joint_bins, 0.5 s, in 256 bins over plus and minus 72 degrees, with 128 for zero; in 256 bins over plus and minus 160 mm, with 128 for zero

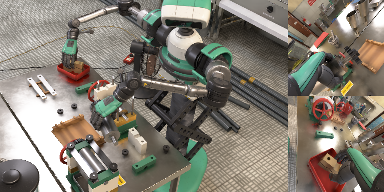R joints 100 98 -100 97 120 -59 -57, 423 -459 54, -1 0 -100, 69 72 -1, 48, tips 15 15 125, 21 78 125, 4 78 125, -13 79 122, -27 80 110. L joints 117 47 -96 82 90 -65 20, 635 207 235, -1 0 -100, -95 30 1, 40, tips 18 -18 124, 21 -74 125, 4 -72 126, -13 -74 122, -28 -77 109. Torso joints 235. Base. Camera 1174 1072 1183, -50 -60 -62, -80 60 7

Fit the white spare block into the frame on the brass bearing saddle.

132 130 140 135 124 117 142 128 128 128 128 128 128 128 128 128 128 128 128 128 128 128 128 128 128 128 128 128 128 128 67 128 128 128 128 128 128 128 128 128 128 128 128 128 128 128 128 128 128 128
